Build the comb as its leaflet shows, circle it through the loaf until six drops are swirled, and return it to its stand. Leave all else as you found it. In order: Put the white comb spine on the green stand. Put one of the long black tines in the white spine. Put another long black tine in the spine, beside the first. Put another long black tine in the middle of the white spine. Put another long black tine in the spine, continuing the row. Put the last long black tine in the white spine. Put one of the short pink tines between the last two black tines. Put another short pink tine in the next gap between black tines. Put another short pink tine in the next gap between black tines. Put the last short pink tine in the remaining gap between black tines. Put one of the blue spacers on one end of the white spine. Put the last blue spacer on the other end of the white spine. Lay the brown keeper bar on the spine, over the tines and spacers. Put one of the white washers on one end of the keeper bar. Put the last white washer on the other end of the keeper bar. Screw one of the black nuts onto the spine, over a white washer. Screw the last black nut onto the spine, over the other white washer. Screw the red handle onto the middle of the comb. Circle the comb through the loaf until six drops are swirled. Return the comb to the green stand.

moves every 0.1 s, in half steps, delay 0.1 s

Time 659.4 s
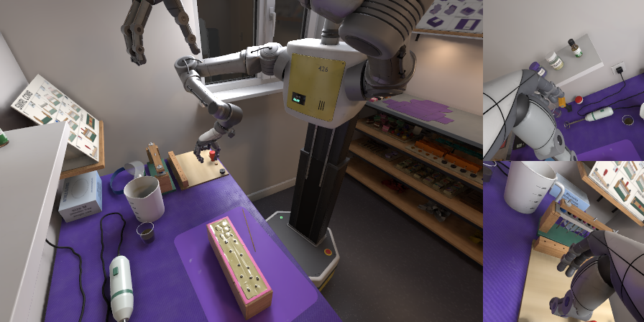C535 R464647461499600503400499491042t514521634i526579635m506579635r489544571e439568524 L460520373500600500575500566104t509510633i525388635m506387635r489387631e556505357

R567562531494502499500t500505500i500498500m500498500r500500498
R546556521t500501500i500498500r500500499
R527542513i500499500m500499500r500500501
R513522505t500504499i500497499m500497499r500500499
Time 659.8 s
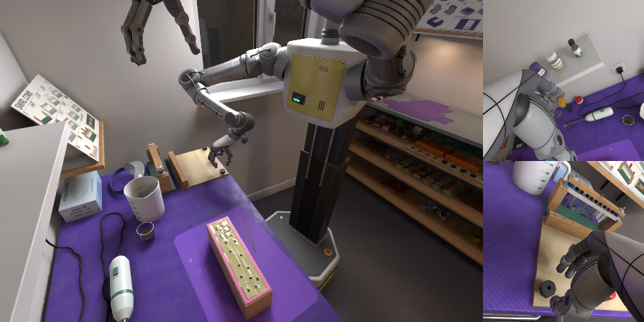C535 R475659466500600500400500491038t514523634i526577635m506577635r489544571e441580523 L460520373500600500575500566104t509510633i525388635m506387635r489387631e556505357

Rt500501500i500499500m500499500r500500501
Rt500502500i500499500m500499500r500499500
Rt500505500i500497500m500498500r500500498
R502500497t500500501i500501500m500501500r500500501
R500508491r500500501
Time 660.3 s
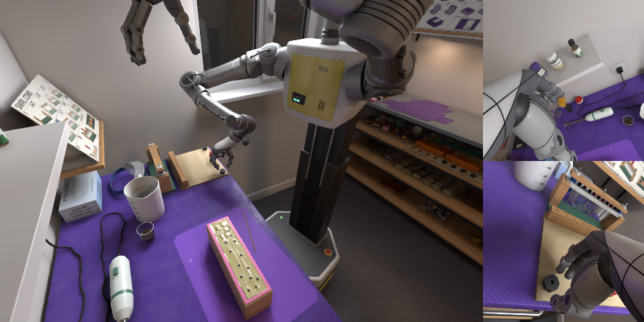C535 R475660466500600500400500491031t515528634i526574635m506575635r489543570e442581523 L460520373500600500575500566104t509510633i525388635m506387635r489387631e556505357

R501516487
R501520489
R502518497
hold
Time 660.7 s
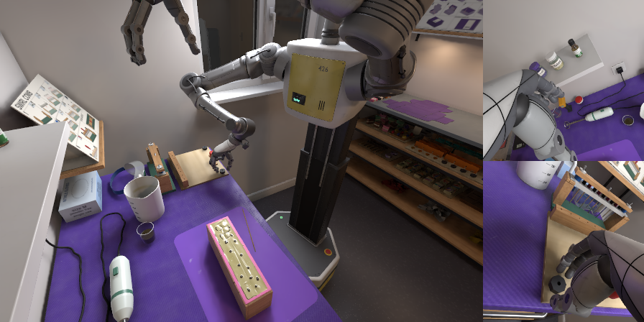C535 R475664464500600500400500491035t514525635i526577635m506577635r489543571e442584522 L460520373500600500575500566104t509510633i525388635m506387635r489387631e556505357

hold
Rt500502499
Rt501506500i500496500m500496500
Ri500493500m500493500
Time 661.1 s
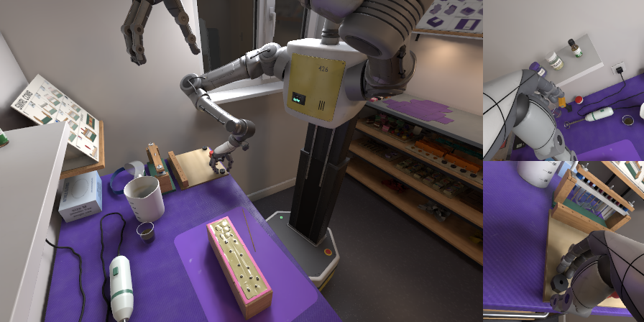C535 R475665464500600500400500491032t515528634i526576635m506576635r489543571e442584522 L460520373500600500575500566104t509510633i525388635m506387635r489387631e556505357

Ri500496500m500496500
Rt501504500i500495500m500495500
Rt500502499i500499500m501500500
Rt501507498i499497499m500497499r500500499
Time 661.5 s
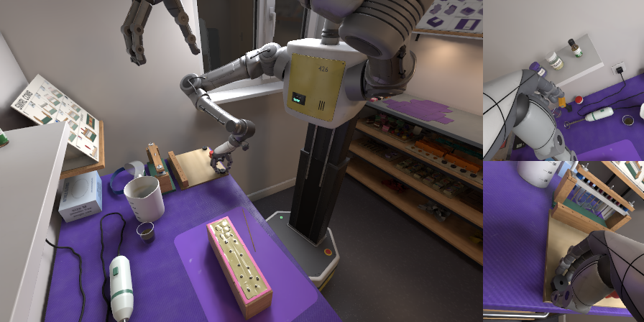C535 R475665464500600500400500491023t515531635i526571636m507570635r489543571e442584522 L460520373500600500575500566104t509510633i525388635m506387635r489387631e556505357

Rt501511496i499495498m500496498r500500497
Rt501512497i499494498m500495498
R503488499t500511497i499493498r500500497
R501474498t500510498r500500497
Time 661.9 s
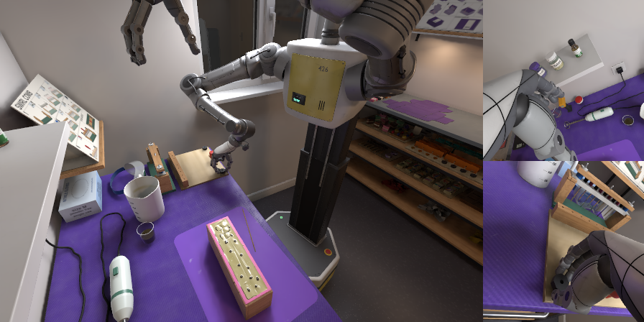C535 R475664464500600500400500491021t516533634i526571635m507570635r489543568e442583522 L460520373500600500575500566104t509510633i525388635m506387635r489387631e556505357

R496454495t500510498r500500497
R488436493t500510498r500500497
R475424488t500510497r500501497
R461418483t500512496i499493498m500495498r500501497
